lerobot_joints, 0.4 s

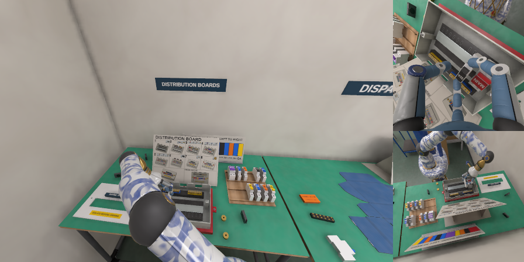R joints -71 51 -35 66 4 92 -48, 409 329 127, -1 -54 -84, 2 84 -54, 42, tips 0 -25 144, 28 13 146, -28 12 146. Torso joints 521. Base. Camera 30 158 720, 86 6 -51, 7 -100 0
{"j1.pos": -71.0, "j2.pos": 51.4, "j3.pos": -35.0, "j4.pos": 66.4, "j5.pos": 3.6, "j6.pos": 91.8, "j7.pos": -47.8, "grip.pos": 29, "thumb_x.pos": 0.0, "thumb_y.pos": -24.6, "thumb_z.pos": 143.8, "index_x.pos": 28.3, "index_y.pos": 12.9, "index_z.pos": 145.5, "middle_x.pos": -28.2, "middle_y.pos": 12.4, "middle_z.pos": 145.7, "t1.pos": 521.3, "forward.pos": 0.0, "left.pos": 0.0, "turn_left.pos": 0.0}

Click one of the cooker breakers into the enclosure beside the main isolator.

{"j1.pos": -70.9, "j2.pos": 51.6, "j3.pos": -34.8, "j4.pos": 66.8, "j5.pos": 3.8, "j6.pos": 90.9, "j7.pos": -47.7, "grip.pos": 19, "thumb_x.pos": 0.0, "thumb_y.pos": -24.8, "thumb_z.pos": 143.5, "index_x.pos": 18.0, "index_y.pos": 10.5, "index_z.pos": 142.6, "middle_x.pos": -18.3, "middle_y.pos": 10.4, "middle_z.pos": 142.9, "t1.pos": 521.4, "forward.pos": -0.1, "left.pos": -0.1, "turn_left.pos": 0.0}
